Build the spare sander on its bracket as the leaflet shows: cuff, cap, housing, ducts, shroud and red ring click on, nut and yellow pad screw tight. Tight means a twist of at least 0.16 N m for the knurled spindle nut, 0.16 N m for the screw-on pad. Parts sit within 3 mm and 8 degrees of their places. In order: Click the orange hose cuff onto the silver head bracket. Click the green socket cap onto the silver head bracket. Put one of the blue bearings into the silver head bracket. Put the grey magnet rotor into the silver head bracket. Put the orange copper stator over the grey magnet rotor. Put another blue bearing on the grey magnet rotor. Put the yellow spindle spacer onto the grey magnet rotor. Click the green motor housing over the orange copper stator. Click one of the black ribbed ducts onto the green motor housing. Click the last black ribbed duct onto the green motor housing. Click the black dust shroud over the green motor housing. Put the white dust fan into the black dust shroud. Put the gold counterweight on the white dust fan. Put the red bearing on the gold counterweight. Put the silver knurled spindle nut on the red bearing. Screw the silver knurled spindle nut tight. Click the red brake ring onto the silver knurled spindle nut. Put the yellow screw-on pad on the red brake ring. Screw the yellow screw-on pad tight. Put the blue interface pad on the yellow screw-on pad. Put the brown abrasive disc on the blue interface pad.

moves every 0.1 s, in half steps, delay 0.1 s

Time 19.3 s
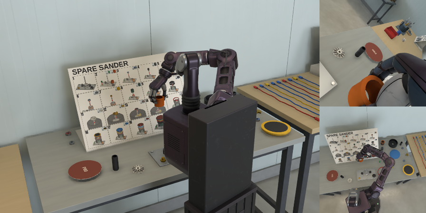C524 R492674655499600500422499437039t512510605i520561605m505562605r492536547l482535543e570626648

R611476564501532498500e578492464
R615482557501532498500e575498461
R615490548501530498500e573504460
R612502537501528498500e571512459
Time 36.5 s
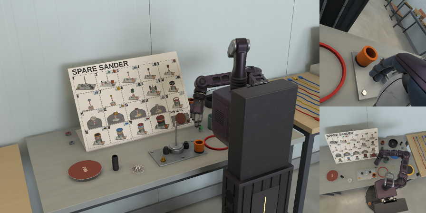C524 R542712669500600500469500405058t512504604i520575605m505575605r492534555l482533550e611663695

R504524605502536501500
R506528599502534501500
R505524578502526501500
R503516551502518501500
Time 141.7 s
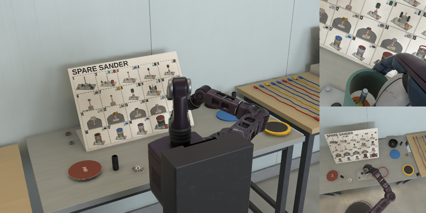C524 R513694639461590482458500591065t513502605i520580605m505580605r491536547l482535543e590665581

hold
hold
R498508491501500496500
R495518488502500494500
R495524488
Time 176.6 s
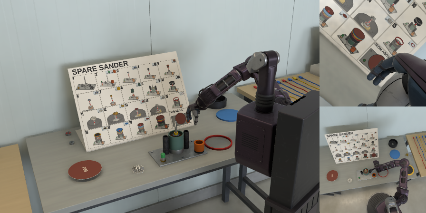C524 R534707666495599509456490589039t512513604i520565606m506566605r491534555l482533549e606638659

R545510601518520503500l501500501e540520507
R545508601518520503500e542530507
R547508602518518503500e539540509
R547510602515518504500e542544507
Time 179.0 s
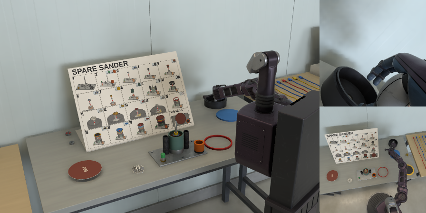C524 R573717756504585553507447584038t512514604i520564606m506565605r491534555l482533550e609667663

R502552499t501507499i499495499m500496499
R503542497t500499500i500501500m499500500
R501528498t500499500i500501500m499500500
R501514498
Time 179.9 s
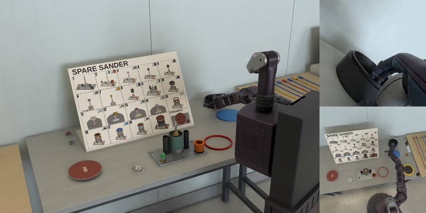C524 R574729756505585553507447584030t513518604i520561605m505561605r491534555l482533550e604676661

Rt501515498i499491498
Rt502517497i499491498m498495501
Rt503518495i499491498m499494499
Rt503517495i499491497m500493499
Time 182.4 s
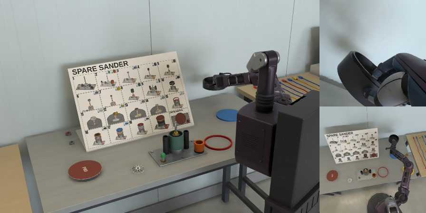C524 R571695749499585553498447585003t514537602i518554604m503552606r491534555l482533550e622653662

R466428406501460498500
R464428405500460500500
R464428405500460500500e553480479
R466428406500460500500
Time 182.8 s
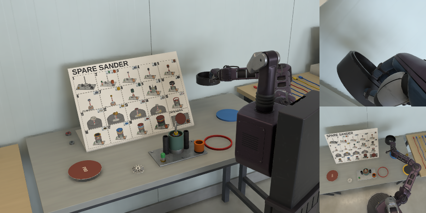C524 R565681731486585551476447582003t514537602i518554604m503552606r491534555l482533550e637648659

R464428405500458500500
R464430405499458502500
R464436405501458502500
R462444404502458501500
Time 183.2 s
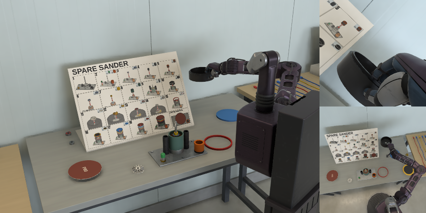C524 R557667713472585545455447572003t514537602i518554604m503552606r491534555l482533550e645645655

R462462404500458500500e515488490
R462482404500458500500
R461506402500458500500
R461524402499458502500
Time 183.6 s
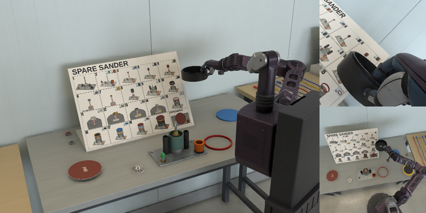C524 R550659694461585536437447557003t514537602i518554604m503552606r491534555l482533550e648643653

R461538400499456502500
R461542400499456502500
R461542400500456500500
R459542402500458500500e481498509
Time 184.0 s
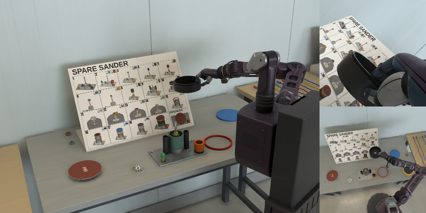C524 R542666674452585523423447536003t514537602i518554604m503552606r491534555l482533550e648645654

R459542402500458500500e474496512
R459544400498456501500e467498514
R462542404498458501500e458504516
R463540407499460502500e456502517
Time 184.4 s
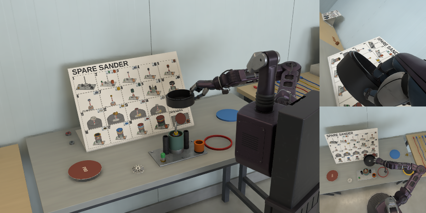C524 R535673657449585511416448516004t514537602i518554604m503552606r491534555l482533550e643645656

R469532425499466502500e461502514
R479522447500476500500
R491510473500488500500
hold
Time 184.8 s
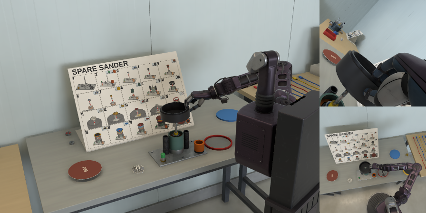C524 R528681640448585497415447494004t514537602i518554604m503553606r491534555l482533550e635645659

R499500496
R499498498499500502500
hold
hold
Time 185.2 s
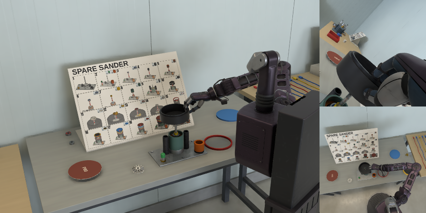C524 R528682639448585495415448492004t514537602i518554604m503553606r491534555l482533550e634645659

hold
hold
R499500498
hold
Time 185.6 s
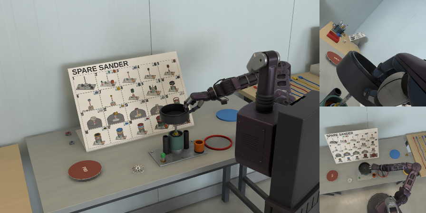C524 R528682639447585495415447492004t514537602i518554604m503553606r491534555l482533550e634645659

hold
R501498498
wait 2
R505510497498500506500
R509524498497500512500
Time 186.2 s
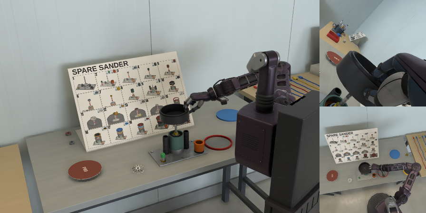C524 R528682639447585495415447492004t514537602i518554604m503553606r491534555l482533550e634645659

R511542499497500512500
R508552500
R502560499
R501558498499500502500
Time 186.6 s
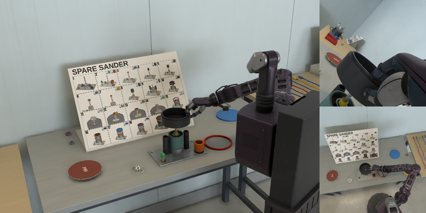C524 R530689639443582494418442493004t514537602i518554604m503553606r491534555l482533550e637656660

R501544498
R501528498
R499512498
R499504496
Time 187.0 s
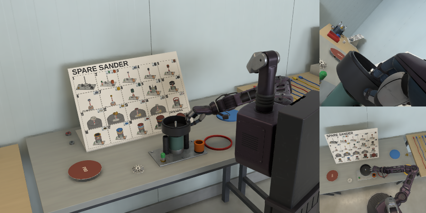C524 R530699639442582494419442494004t514537602i518554604m503553606r491534555l482533550e637664660

hold
hold
hold
R501504498502500501500
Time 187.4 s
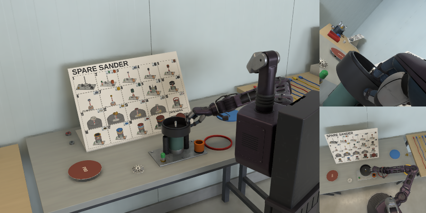C524 R529700639442582494419442493004t514537602i518554604m503553606r491534555l482533550e637665660

R499512498
R499516498
R499514498
R501510498500500500500
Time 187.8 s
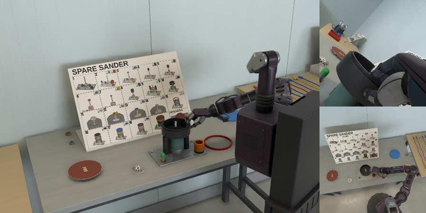C524 R529702639443582494419442493004t514537602i518554604m503553606r491534555l482533550e636666660

R501506498
hold
hold
hold
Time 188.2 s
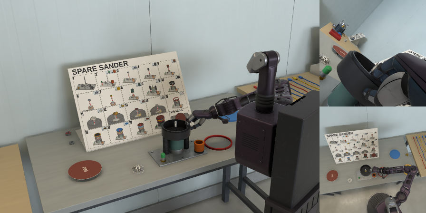C524 R530704639443582494418443493003t514537602i518554604m503553606r491534555l482533550e636668660

R499500498500500500500t501509496i500495498m500496498
Rt500501500i500499500m500499500
Rt500498500i500502500m500502500
Rt500496500i500504500m500504500
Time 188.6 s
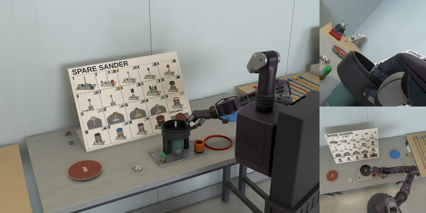C524 R529704639443582494418443493005t514536603i519555605m503553606r491534555l482533550e636667660

Rt500486501i500509500m500508499
Rt499482501i501511500m501508499
Rt499485502i501505501m502504500
Rt499493501i501498501
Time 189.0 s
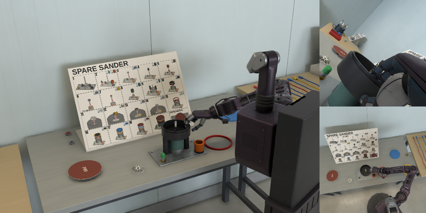C524 R529704639443582494418443493028t513522603i519565605m503561605r491534555l482533550e636668660

R501488498i501495501
R501468498i500496500m501499500
R495450496499506496500
R485442496493514488500
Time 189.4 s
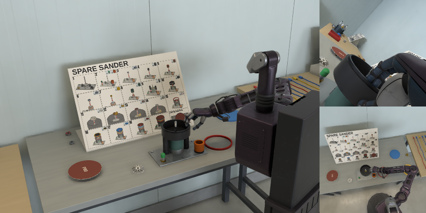C524 R530700639443582494418443493030t513518604i520561606m505561606r491534555l482533550e636666660

R471450494487524478500e454438510
R460466495482536466500e428436513
R454478494478544459500e406436509
R450482493476548458500e396434502
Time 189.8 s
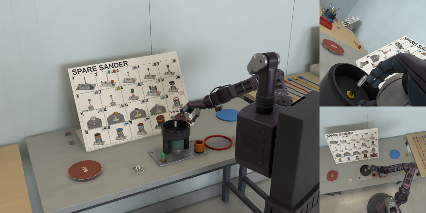C524 R525692638454589495411455511030t513518604i520560605m505561606r491534555l482533550e628655662

R452486493476548458500
R454484496478546459500
R460486495481538464500
R471490494487528473500
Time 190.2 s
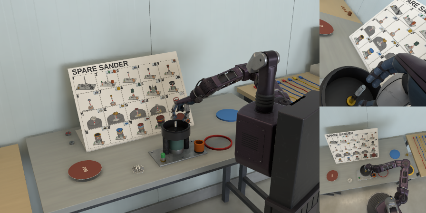C524 R515689638482598489413490548030t513518604i520560605m505561606r491534555l482533550e607642661

R485494496494516486500
hold
R499498498500502500500
R499500498
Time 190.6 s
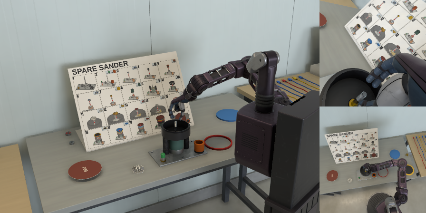C524 R513688637490598486418500557030t513518604i520560605m505561606r491534555l482533550e598638658

hold
hold
hold
R501510498
R501524498
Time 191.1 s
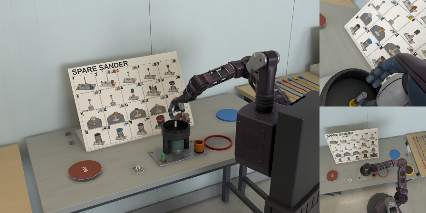C524 R513688637490598486418500557030t513518604i520560605m505561606r491534555l482533550e598638658

R501546498
R499562498e492530506
R499568496e490532506
R499562496e489530503
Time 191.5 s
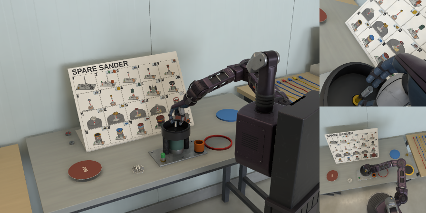C524 R513696637490598486418500557030t513518604i520560605m505561606r491534555l482533550e597642659

R501546496
R501532498
R501522498
R501526496
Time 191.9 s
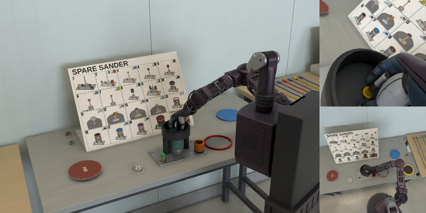C524 R512706637489598486418499557029t513518604i520560605m505560605r491534555l482533550e596647660

R501528498m500501501
R501530498
R501530498
Rt499499501m500501502
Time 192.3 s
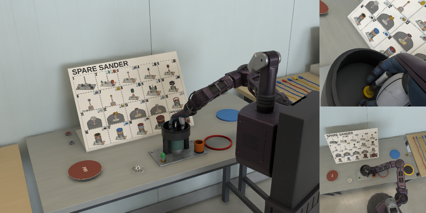C524 R513706637488598487418498557029t513519604i520560605m505561604r491534555l482533550e595648660

Ri500499500m500502502
Rt500504500i500497500m500499501l500500499
Rt500508499i500495499m500497500r500500498l500500498
R500524500t500507499i500497499
R498514499t500502500i500501500m500499501r500500499l500500499
R498494499499500498500t499497500i500506500m500500501r500500501l500500501
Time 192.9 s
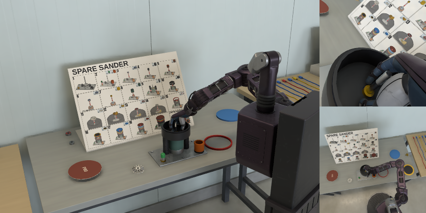C524 R513706637489598486418499557026t513520604i520556605m506562604r491534554l482533548e595648660

R498466499t499495501i500506501m499501502r500500502
R499438498m499502501
R501422496l500500501e510452492
R501434496
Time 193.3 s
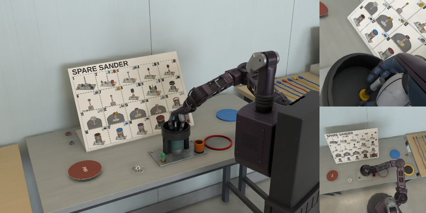C524 R512703637490598486418500557032t512517604i520562605m505562605r491534555l482533549e596645660

R501452498
R501474498
R499488498
R499496498
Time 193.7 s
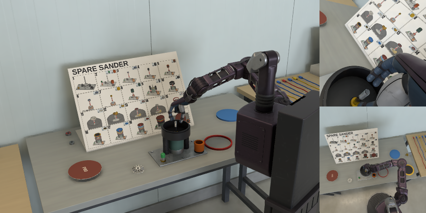C524 R513691637490598486418500557035t512515605i520563606m505563605r491534555l482533550e598639658

hold
hold
R494478492t500489500i500511500m500511500
R484464483501498498500t500484500i500517500m500516500
R459482460502494499500
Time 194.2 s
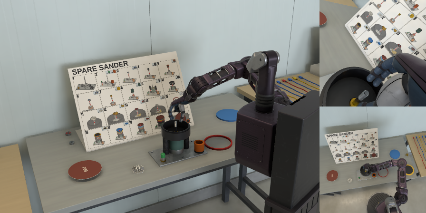C524 R512689637490598486418500557039t512513605i520565606m505565605r491534555l482533550e598638658

R434516438504490499500e419496471
R421542426504490499500
R423550427504490499500
R428558430502490499500
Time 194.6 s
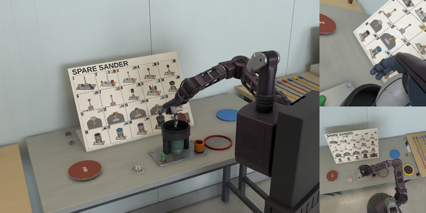C524 R501690627492599487415500553067t512499605i520579606m505579605r491534555l482533550e584637653

R435564436502492499500
R438576439502492499500e421546455
R439582442504492499500e425548450
R441582444504492501500e433556450
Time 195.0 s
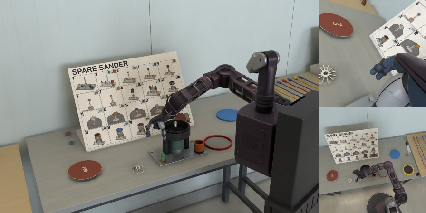C524 R488703614495599488412501547068t512499605i520580606m505579605r491534555l482533550e567644645

R446580448504494501500e440554448
R459562460502494501500e455550459
R471544471e473542472
R485520486e491526489
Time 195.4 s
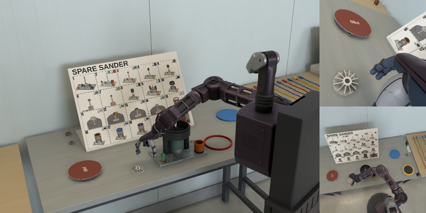C524 R477718605496599490410500543068t512499605i520580606m505579605r491534555l482533550e555654635

R497508495e497514497
hold
hold
hold
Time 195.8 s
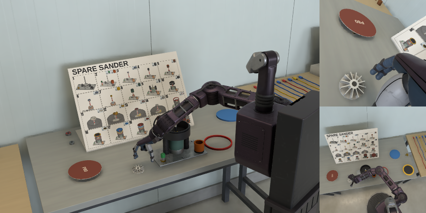C524 R475721603496599490409500542068t512499605i520580606m505579605r491534555l482533550e553658634

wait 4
R493506496
R483516493
R470530488
R464540486e481574470
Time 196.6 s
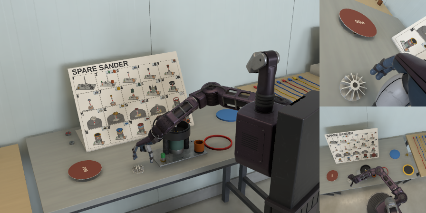C524 R474722603495599490409500542068t512499605i520580606m505579605r491534555l482533550e552659632

R472544488e492584477
R487542494e502572486
R496530499502500501500e503544490
R501520498e504530495
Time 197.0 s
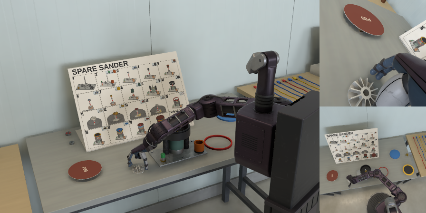C524 R468730601496599490409500542068t512499605i520580606m505579605r491534555l482533550e550672628

hold
hold
Rm501501501
hold
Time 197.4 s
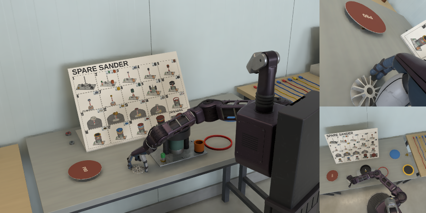C524 R468732601495599491409499542068t512499605i520580606m505579605r491534555l482533550e550676627

hold
R501500498t501503500i500496500m500495501
R501498498m500495500e504508501
Rt500503500
Rt500503500i500496500m500495500
Rt500503500m500495500
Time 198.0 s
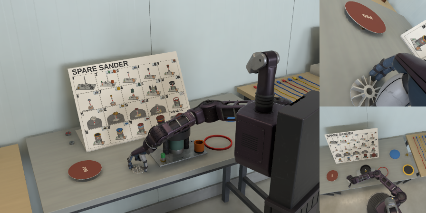C524 R468732601496600491409500542061t513502605i520576606m505575605r491534555l482533550e551677627

Rt500503500i500496500m500495500
Rt500503500i500496500m500495500
Rt500503500m500495500
Rt500503500i500496500m500495500
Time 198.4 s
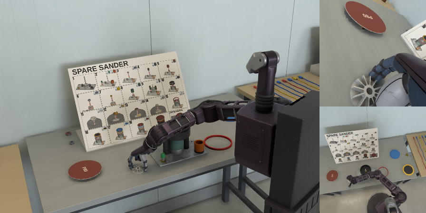C524 R468732601496599491409500542053t513505605i520572606m505570605r491534555l482533550e551677627

Rt500503500i500496500m500495500
Rt500499500i500496500m500498500
Ri500495500m500500499
Rt500503500i500499500m500498500
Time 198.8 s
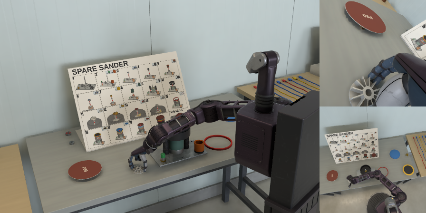C524 R468732601496599491409500542048t513506605i520568606m505566605r491534555l482533550e551677627

R502484499t501512499i500497499m500495499r500500499l501500499
R506456502t501519498i500495499m500492498r500500497l501500498e508486515
R517430513500498500500t501519498i499492499m500491498
R534416528500496500500t501519498i499490499m500489498l501500498
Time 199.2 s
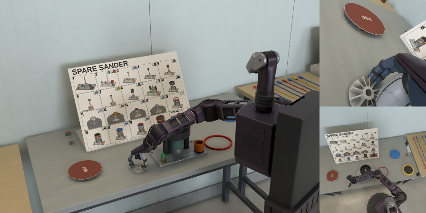C524 R468729601496599491409500542045t513508605i520567605m505566605r491534554l482533549e551676628

R545412539500494500500r500500498l500500498
R550410543500494500500r500500498
R551412541500494500500t500520497r500500498l500500498e545446554
R551412541501494498500
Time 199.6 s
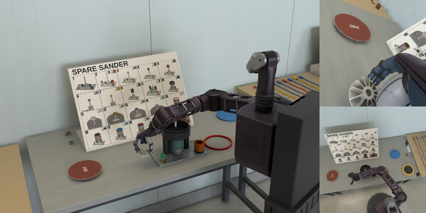C524 R476712608496599491408500539045t513508605i520566605m505565606r492534552l482533547e558668639

R552414543501494498500r500500498l500501498
R554420546501494498500e557418541
R558432547500494500500e567424541
R564440553498494499500t501519498m499489497r500501498l500501498
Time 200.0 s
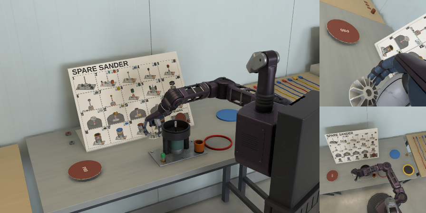C524 R485697616496599491407500536045t513508605i520566605m506565606r492534550l482534545e568656648

R570458556499494498500
R574474564501492498500
R577486567501492498500
R579494567500492500500
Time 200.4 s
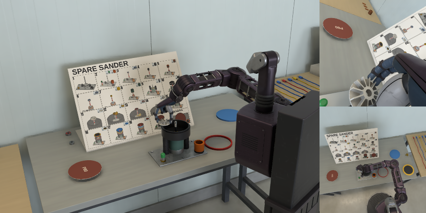C524 R500686628496599491405500531045t512508605i519566605m505565605r492535548l482535543e584650656

R568498556500492500500r500501499
R549500540501494498500e560504515
R527500522e534494505
Re514496502
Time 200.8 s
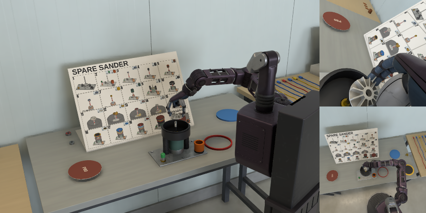C524 R514686640497599490404499526045t512508605i519566605m505565605r492536547l482535543e600652662

hold
hold
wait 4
R499498496
hold
